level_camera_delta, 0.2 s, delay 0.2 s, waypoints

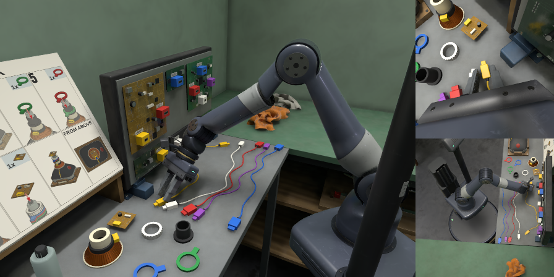R -131 524 697, -50 76 -41, -63 0 77, 27. Camera 552, 0 44 90, 100 0 0

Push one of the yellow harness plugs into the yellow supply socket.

R496511496500500500473
